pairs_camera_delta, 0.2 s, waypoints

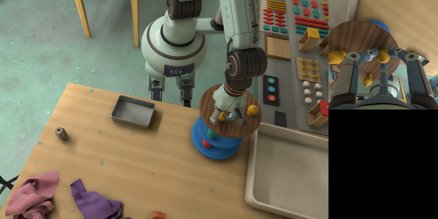R 188 22 803, -4 53 85, -95 -27 12, 25, tips 0 -20 146, 17 11 145, -17 13 145. Base. Camera 962, 6 -52 -85

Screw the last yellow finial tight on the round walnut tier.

position x=+1 y=-1 z=+1 rotation rx=+0.0 ry=+0.5 rz=+1.1 grip=-15 thumb thumb_x=+1 thumb_y=+10 thumb_z=-5 index index_x=-14 index_y=-5 index_z=-6 middle middle_x=+10 middle_y=-13 middle_z=-7
